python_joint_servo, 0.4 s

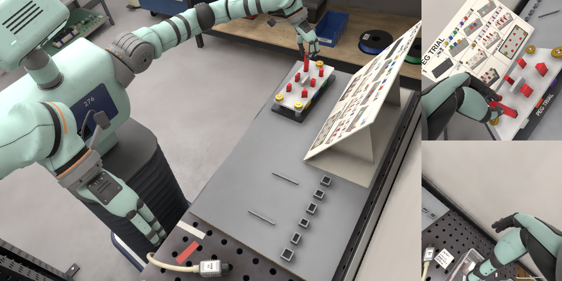R joints 131 60 -90 94 -113 93 -146, 525 -110 402, 0 0 -100, 100 0 0, 81, tips 13 -10 103, 18 89 104, 3 89 105. L joints -4 78 27 68 121 -84 -16, 386 670 135, 1 -1 -100, -99 17 -1, 9, tips 13 -28 104, 18 -49 105, 3 -51 105. Torso joints 254. Base. Camera 823 -149 866, -51 38 -78, 75 64 -18
right.servo_j([2.285, 1.046, -1.570, 1.639, -1.977, 1.629, -2.543])
right.gripper.move(0.081)
right.move_thumb(0.013, -0.010, 0.103)
right.move_index(0.018, 0.089, 0.104)
right.move_middle(0.003, 0.089, 0.105)
left.servo_j([-0.064, 1.366, 0.470, 1.181, 2.113, -1.470, -0.279])
left.gripper.move(0.009)
left.move_thumb(0.013, -0.028, 0.104)
left.move_index(0.018, -0.049, 0.105)
left.move_middle(0.003, -0.051, 0.105)
torso.move(0.254)
base.move(0.000, 0.000, 0.000)

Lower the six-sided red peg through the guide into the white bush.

left.servo_j([-0.064, 1.355, 0.465, 1.183, 2.103, -1.461, -0.286])
left.gripper.move(0.000)
left.move_thumb(0.012, -0.031, 0.103)
left.move_index(0.018, -0.048, 0.105)
left.move_middle(0.003, -0.048, 0.104)
